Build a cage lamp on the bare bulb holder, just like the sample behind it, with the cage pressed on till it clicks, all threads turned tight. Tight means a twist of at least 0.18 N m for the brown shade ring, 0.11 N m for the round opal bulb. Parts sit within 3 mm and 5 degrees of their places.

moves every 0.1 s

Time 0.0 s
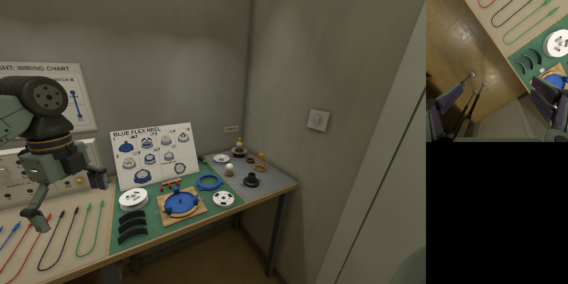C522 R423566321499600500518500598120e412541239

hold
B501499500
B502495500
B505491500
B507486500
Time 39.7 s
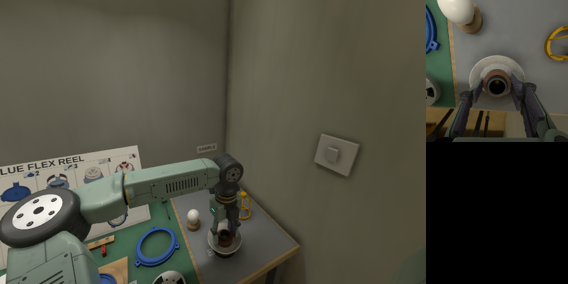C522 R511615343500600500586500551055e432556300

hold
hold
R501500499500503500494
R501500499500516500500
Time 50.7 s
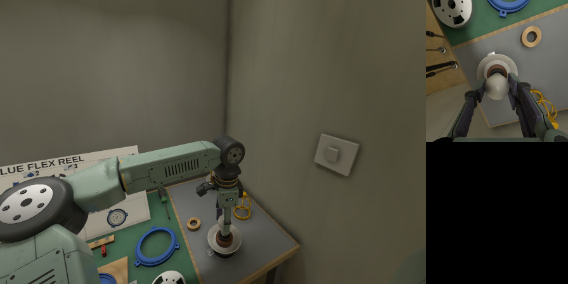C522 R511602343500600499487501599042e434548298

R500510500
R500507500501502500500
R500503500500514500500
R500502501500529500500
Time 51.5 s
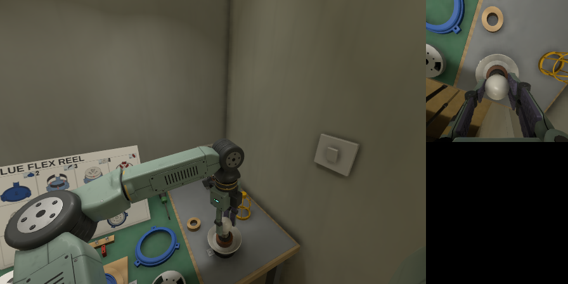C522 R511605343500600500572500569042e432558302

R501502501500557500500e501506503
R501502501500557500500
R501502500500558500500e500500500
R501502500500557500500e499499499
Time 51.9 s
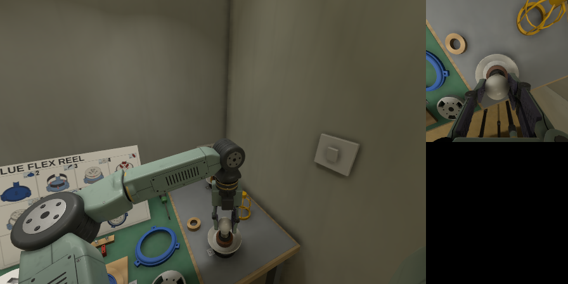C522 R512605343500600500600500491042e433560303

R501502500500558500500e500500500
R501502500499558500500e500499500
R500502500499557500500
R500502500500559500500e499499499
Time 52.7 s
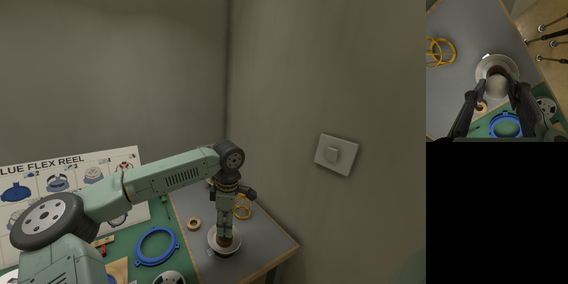C522 R512605343500600500484500401042e433560303

R500501500500557500500e500500500
R500501500500559500500
R499501500500559500500e500498499
R499501500500557500500
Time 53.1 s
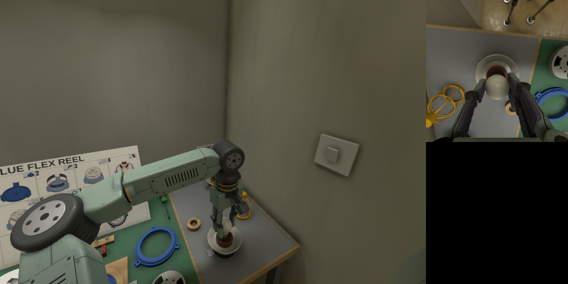C522 R512605343500600500409501458042e432561303

R499501500500558500500e500497499
R499501500500557500500e501498500
R500501500500557500500e501504502
R500501501500555500500e501499500
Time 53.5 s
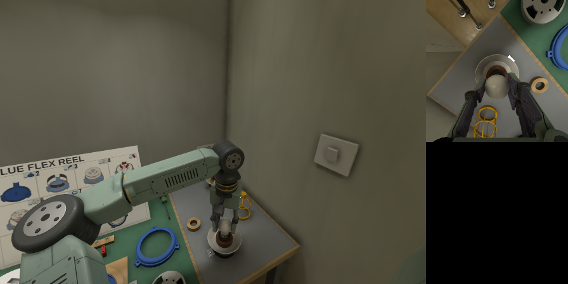C522 R511605343500600500409500542042e432562303

R500501501500547500500
R500501501500536500500
R500501501500521500500
hold
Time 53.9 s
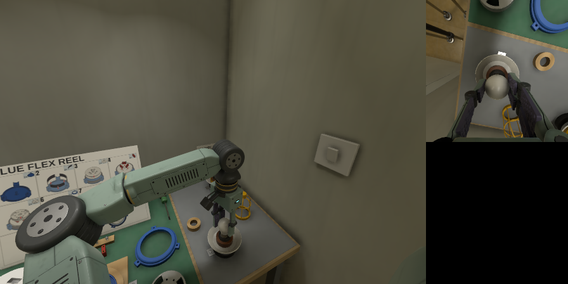C522 R511605343500600500436500577042e433563303

R500501500500501500500
hold
hold
R500501501500499500511
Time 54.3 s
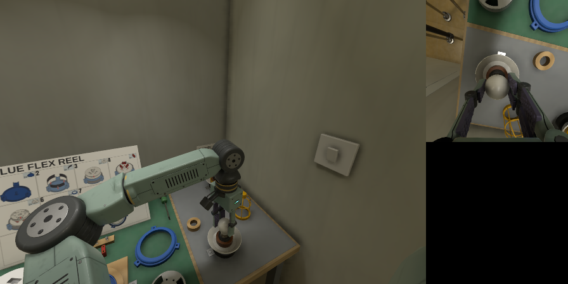C522 R511605343500600500437500577042e433563303

hold
hold
hold
R500499500500497500500
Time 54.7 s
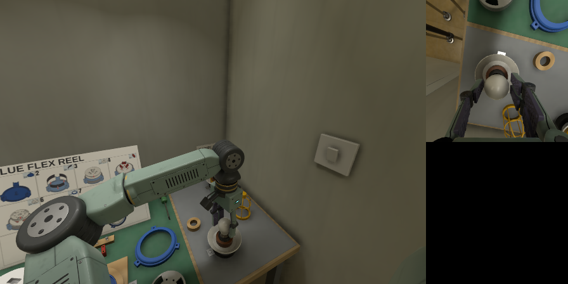C522 R511606343500600500436500577053e433563304

R500500500500485500500
R500500500500471500500
R500500500500456500500e499482493
R500500499500446500500
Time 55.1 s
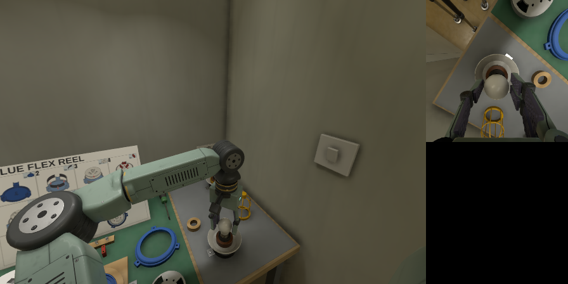C522 R511606343500600500407500536053e432559302

R500499499500443500500
R500499500500441500500
R500500501500441500500e501493497
R500500500500441500500e500497498
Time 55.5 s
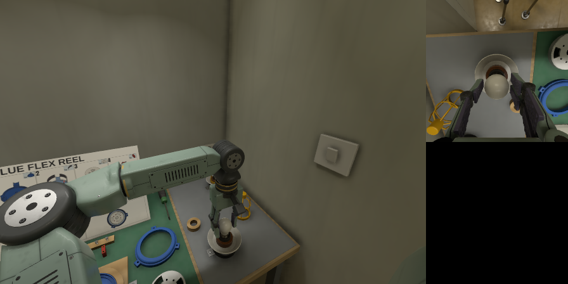C522 R511606343500600500413500450053e433552299

R500500500500441500500e500502501
R500500500500442500500e500498499
R500500500500441500500e500502501
R500500500500443501500e500498499
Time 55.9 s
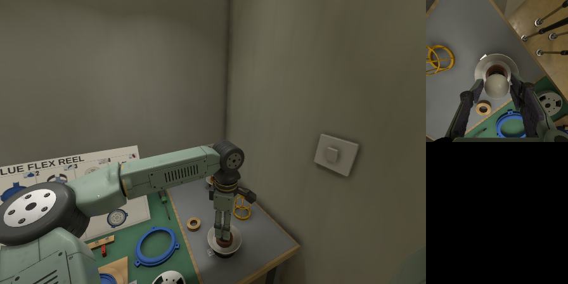C522 R511605343500600500484500401053e433552299

R500500500500441500500e500502501
R500500500500442500500e500498499
R500500500500441500500e501501501
R500500500500441501500e500498499
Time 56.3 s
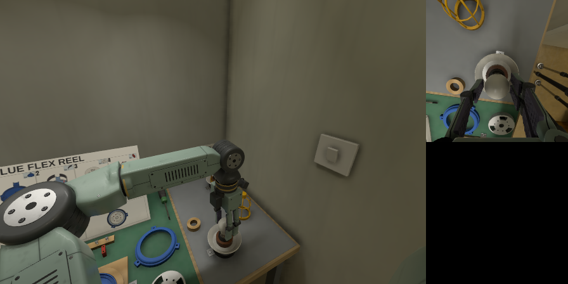C522 R511605343500600500566500425053e433551299

R500499500500443500500e500502501
R500499500501442500500e500498499
R500500500500441500500e501501501
R500500500500443500500e501499500
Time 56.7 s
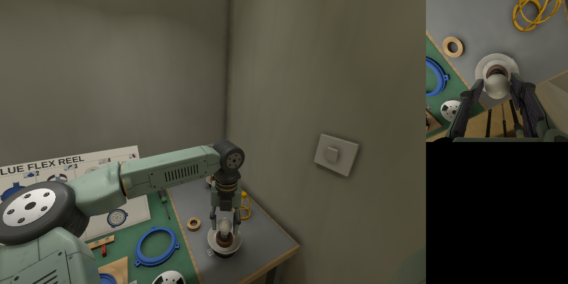C522 R511605343500600500600500503053e433551299

R500500500500452500500e500505502
R500500500500462500486e500504502
R501500500500479500500
R500500500
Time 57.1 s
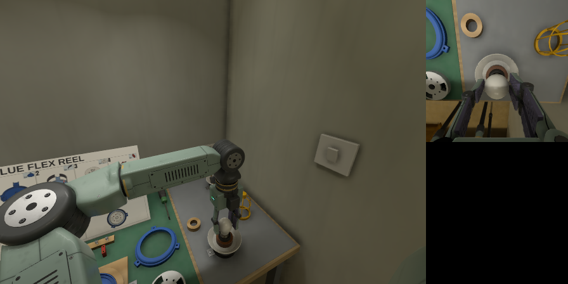C522 R512605343500600500588500547046e433552299

R500500500500499500500
hold
hold
R500500500500503500496
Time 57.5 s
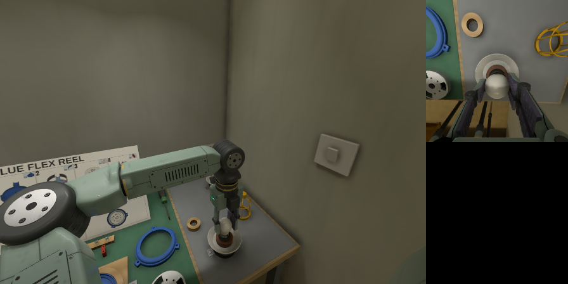C522 R512605343500600500588500547042e433552299

R500501500500515500500
R500501500500529500500
R500501500500543500500
R500501500500555500500
